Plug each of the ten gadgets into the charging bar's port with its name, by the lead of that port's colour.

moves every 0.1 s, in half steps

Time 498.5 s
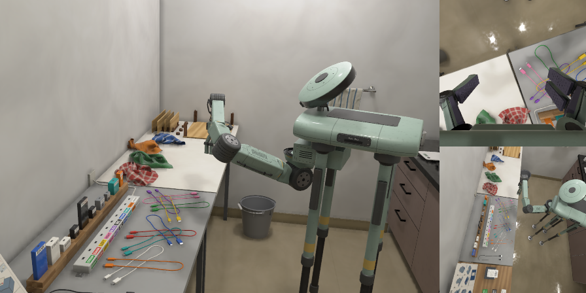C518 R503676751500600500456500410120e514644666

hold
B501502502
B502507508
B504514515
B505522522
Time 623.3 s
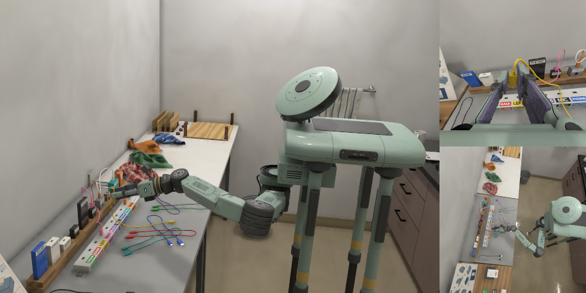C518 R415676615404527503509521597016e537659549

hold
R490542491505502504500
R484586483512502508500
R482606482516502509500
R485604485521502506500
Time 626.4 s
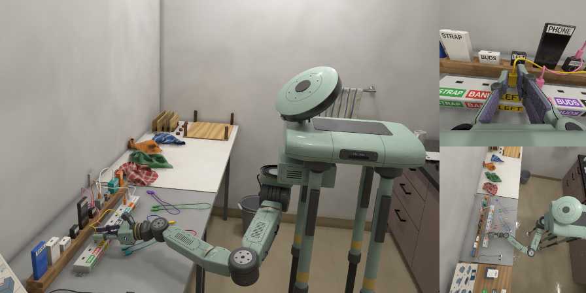C518 R396718613403519512510490599016e530708553

R500528500
R499534502
hold
R499526502
hold
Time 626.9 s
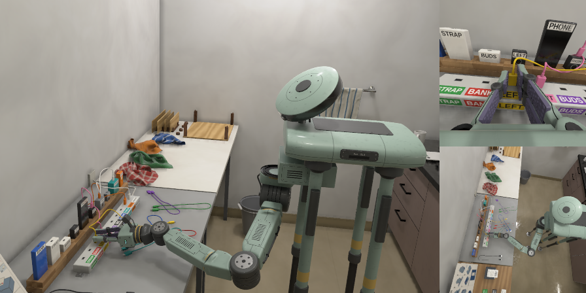C518 R396720612402517512510491599016e531711554

hold
R499510502
R499498502500500492514
R499496502
R502496501501500498500
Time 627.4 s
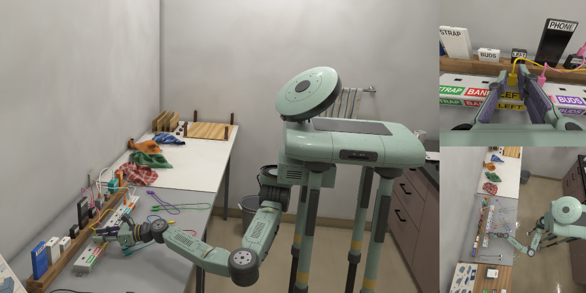C518 R396719613403520512510490599025e530708553

hold
R500498500
hold
hold
hold
R530492498500500500495
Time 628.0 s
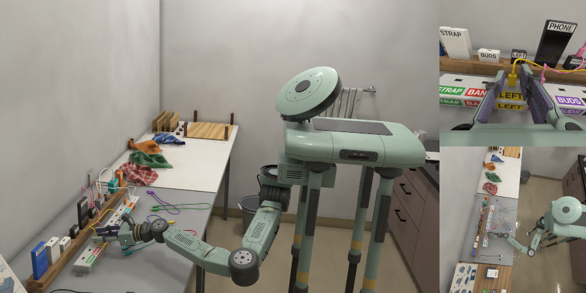C518 R396719613403520512510490599030e530707553

R561482498499500496500e546486478
R573462508497498487500e533440472
R568446523496496476500e506390473
R554440536497494468500
R544440544496494463500
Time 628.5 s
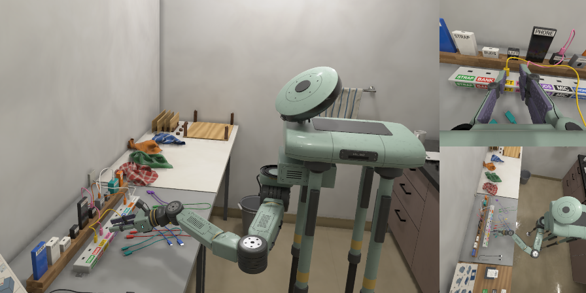C518 R413708616407535509506491599025e535688547

R537450544496492463500
R536458548498492462500
R538468550498492462500
R538478550498492464500
R540486551498492464500
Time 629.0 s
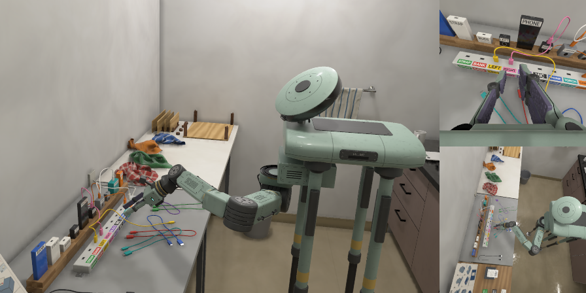C518 R422698628421561502497493600025e523658555

R540494551500492463500
R540498551502490463500
R540504551502490465500e447486541
R540508551502490465500e439510541
R538512550502490465500
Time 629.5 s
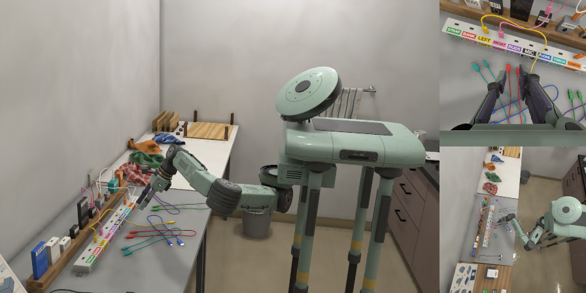C518 R433697641445584497486495599025e510652566

R540512551504490464500
R540514549504490464500
R538514548505490466500
R538516550506488464500
R536516548508488465500e464506540
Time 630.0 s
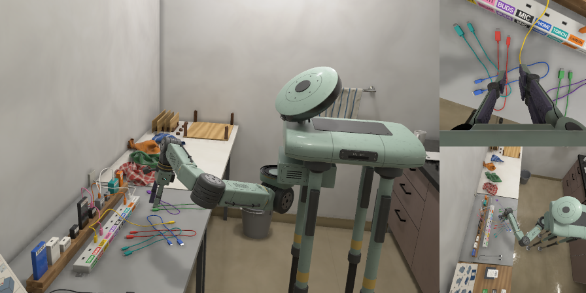C518 R445701656479598497474498597025e497652577

R536518548507490467500e467510536
R536520543507490469500e470516533
R532520540509488469500e478510527
R528518535510488474500e484508518
R520514524508492479500e488510513
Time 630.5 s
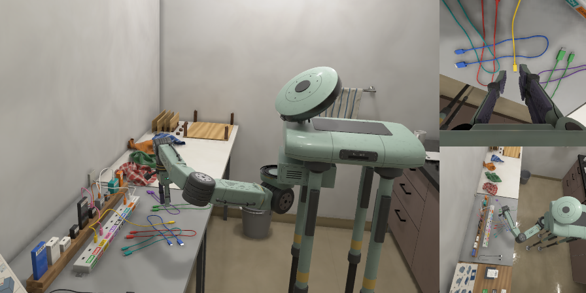C518 R454706668508600503464500593025e490655585

R511510513505496489500e492512506
hold
R500500500500500500500
hold
R500504500
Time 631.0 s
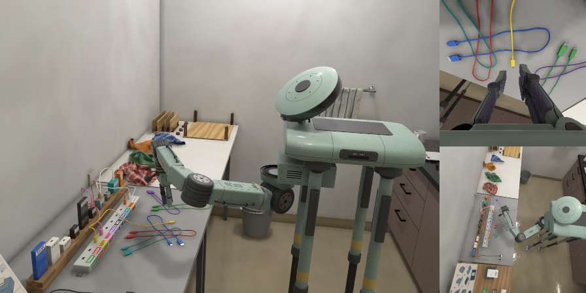C518 R456708669513599505462500593025e489656586

R500530500500498500500
R498560499500494500500
R496578499500494500500e496534493
R498578501500494500500e495532496
R501566502e497526495
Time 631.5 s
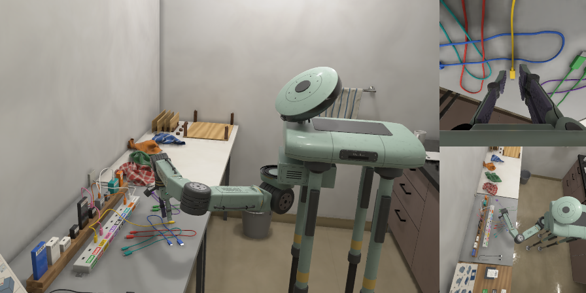C518 R455723669513599506458500591025e488663585

R504544501
R502522501
hold
hold
R500504500500500500475
hold
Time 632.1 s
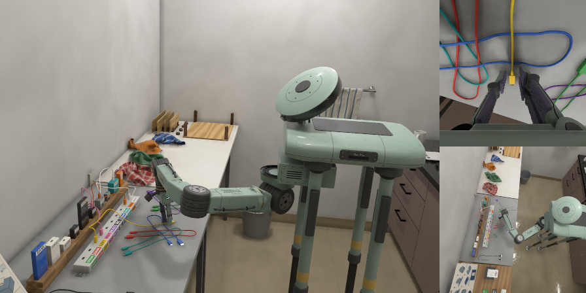C518 R456728670513599506458500591025e488666585

hold
hold
hold
hold
hold
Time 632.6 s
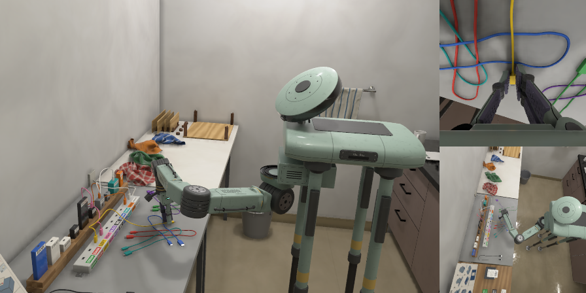C518 R455729670512599506458499591012e488666585

hold
hold
hold
R501468498498500501500
R499432496498502506500
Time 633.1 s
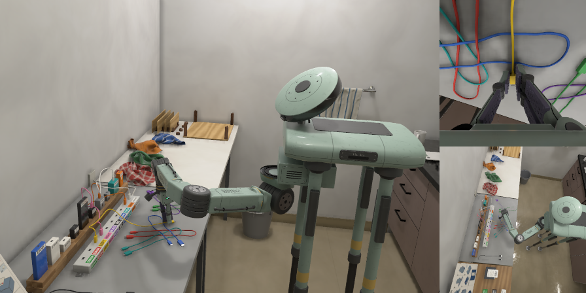C518 R455726670512599506458500591011e488665585

R490406491500506515500e519446491
R478400483502508523500e528442483
R466400474504510530500e537448473
R457406469507510535500e541464466
R453412466508510538500e542474462
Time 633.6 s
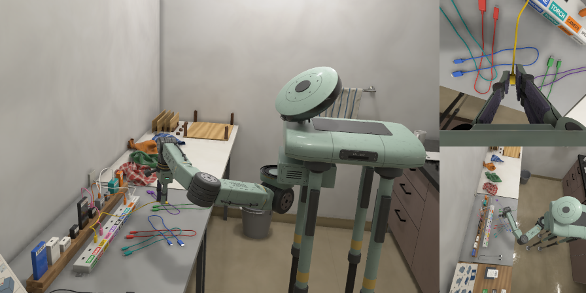C518 R448700664489599509466488593011e496652579

R455416467509508536500e542482462
R452414466510506538500e542488462
R452416466511506536500e539496463
R450414465512504537500e538502463
R448416463514502537500e535508466
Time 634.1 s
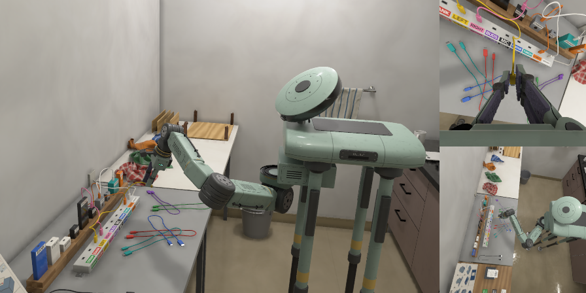C518 R436677655458589519479470593011e507649569

R441422458512502539500e533516466
R433434452510502538500e527522470
R422452445508500538500e523530471
R414472436504496538500e516540473
R409490433500496537500e513542477
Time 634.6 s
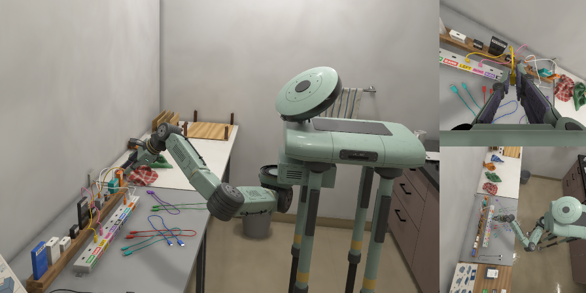C518 R417661641430567526492457590011e513656562

R407502432498496535500
R409506433498496535500
R408508430498496535500
R409512433500496535500
R412518438499496533500e490560499
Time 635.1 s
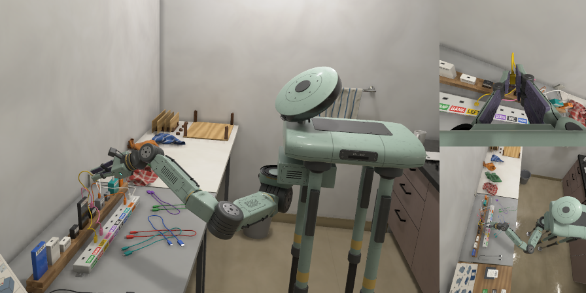C518 R392662623412542523503457590011e513670558

R419542448496496530500e492566500
R432568460494498527500
R454594481490498522500
R472612496485500517500
R485612510480500513500
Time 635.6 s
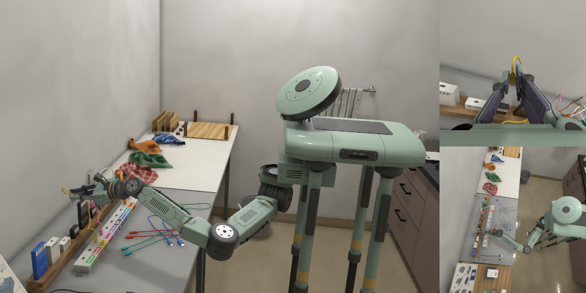C518 R376681613404523519511467594011e511691560

R491608516474500509500
R496584522469500508500
R498560520465500505500
R501538517470500504500
R503524513476500504500
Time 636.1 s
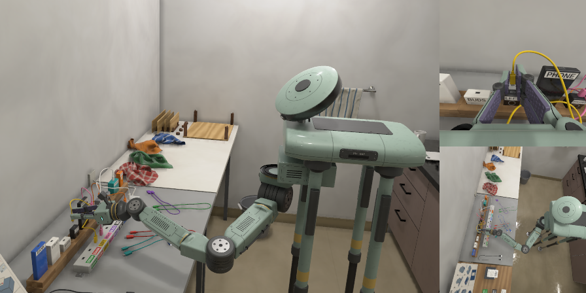C518 R375701618403520513512494599011e511703563

R502512507487500501500
hold
hold
hold
R498500499
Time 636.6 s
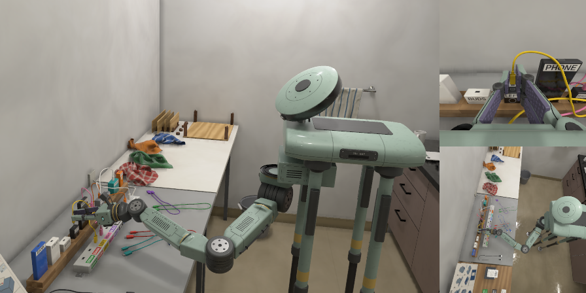C518 R375703619403521512512500599011e510703563

R498506501
R498512501
R498514499
R500514500
R500512500
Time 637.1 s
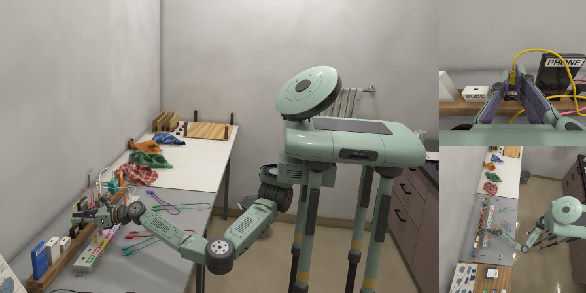C518 R375706619403520512512500599011e510705564

R500512500
R500516500
R498522499
R498528499
R498532499
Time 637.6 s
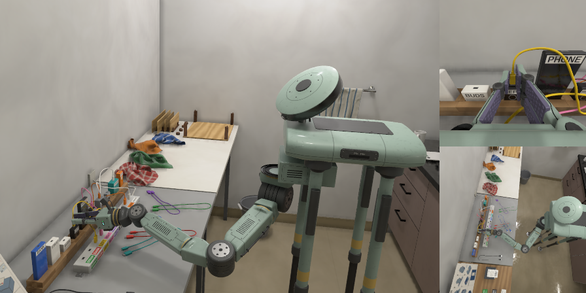C518 R375707619402518512513500599011e511708564

R498536501
R498534501
R496534501
hold
hold
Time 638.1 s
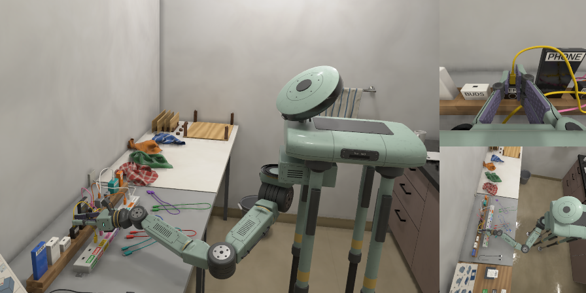C518 R376708619402517512513500599011e512710565

R496516501
R496500501498500491514
R498498501
hold
hold
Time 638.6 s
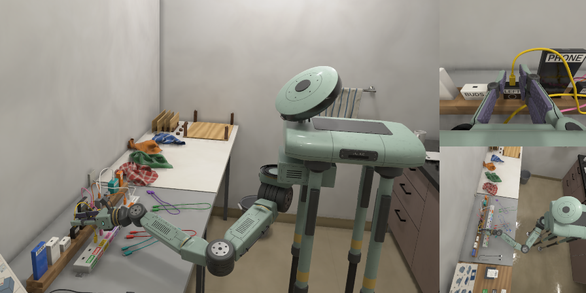C518 R375707619403520512513500599025e511706564

hold
R500500500
hold
hold
hold
R530494498500498500505
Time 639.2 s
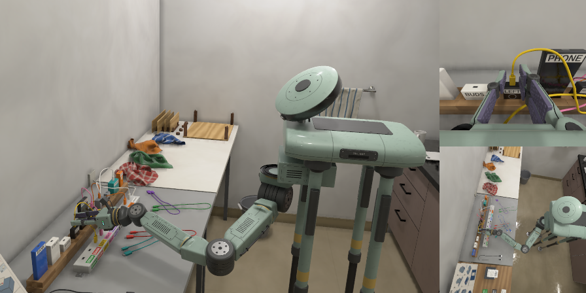C518 R375707619403520512513500599025e511706564

R563484499501496498500
R576474517501490488500
R572470541502484480500e488472497
R559470556501478475500
R549470564502474471500
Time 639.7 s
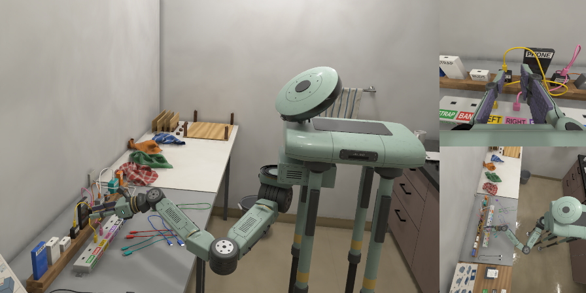C518 R393701626405532502501499600030e512701561

R542474564504474472500
R542480566506474473500
R538486563506472473500
R536490562507472475500
R538496563507472475500
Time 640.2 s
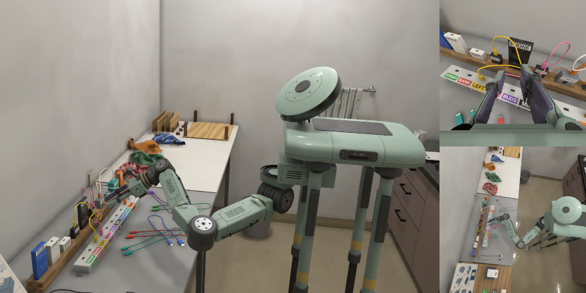C518 R404696643418554482477496597030e493689576

R537502560510472474500
R536504558511472476500e453458570
R534506557513474477500e465440559
R534508557515474477500e469438558
R534510555514472479500e475446557
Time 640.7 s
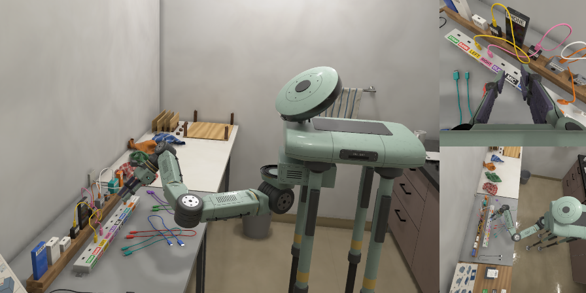C518 R413697658438573471452494588030e481678594

R534508555516472480500e480448555
R534508555518474480500e486452550
R535508553518474480500e489458547
R535510553519474483500e492462542
R534510555521474483500e496462536
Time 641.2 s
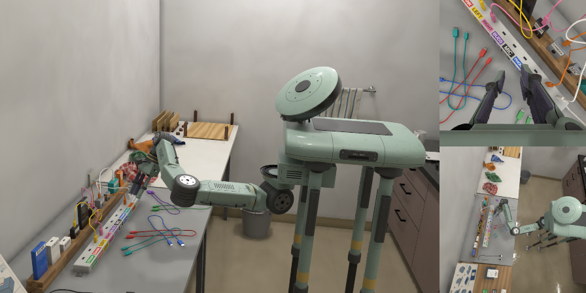C518 R423700673460587471430492571030e477665608

R535510553521474485500e500460531
R535510553523474486500e503460526
R535512553523474486500e502472521
R535514552524472488500e497494518
R535516552524472490500e494512513
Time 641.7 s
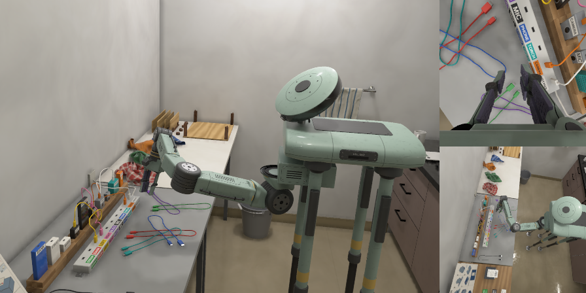C518 R432703688478596482413489549030e477657615

R536518550523472492500e493520510
R534518549523474492500
R528516541519478493500
R520512531515476498500
R512508516514446502500
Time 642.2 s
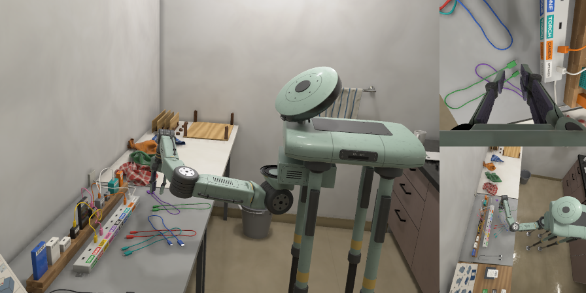C518 R440707700486599496404487524030e475663617

R503504503514412502500e501500498
R500500500516396502500
R500498500515392504500e501496498
R500500500515390504500e502490499
R498500499514394502500
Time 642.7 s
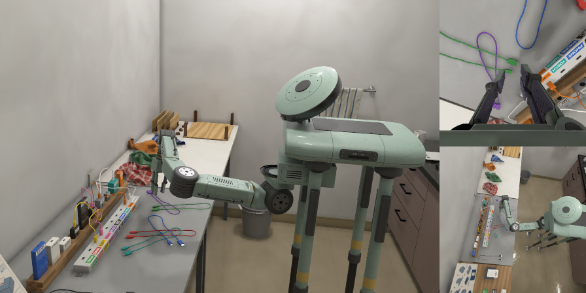C518 R441707700486599497424487436030e476662617

R500500500516394502500
R500500500515390504500e501496498
R500500500513392504500
R500500500513398504500e502490501
R500502500510438503500
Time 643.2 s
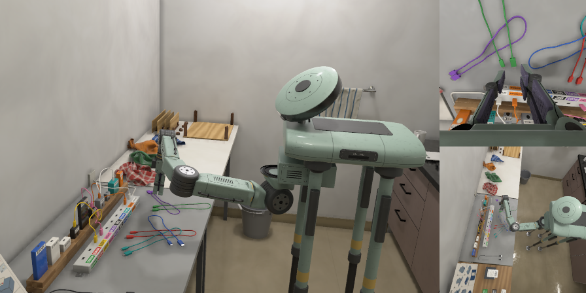C518 R441708700486599497512498401030e476661617

R499500498504476501500
hold
hold
R502530501
R502560501
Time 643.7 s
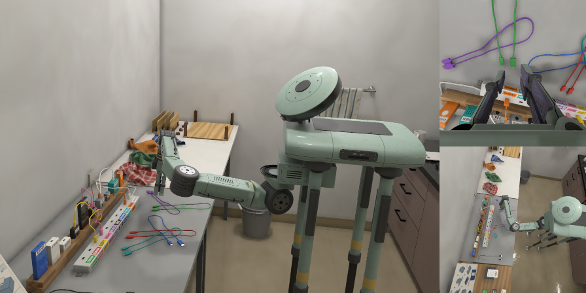C518 R441708700486599497523500403030e476662616

R502580499500502500500e494538490
R501578498e496534493
R500566500500502500500e497530495
R498546499
R498524499
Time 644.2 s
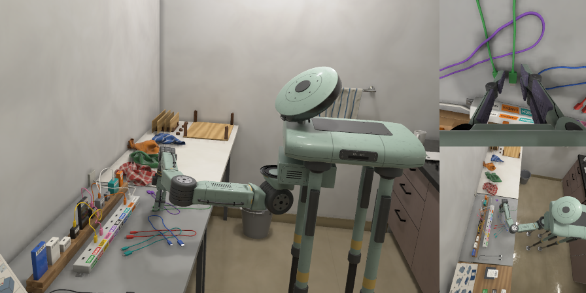C518 R441728700486599497521500402030e475671615

R498506499
hold
R500500500500500500470
hold
hold
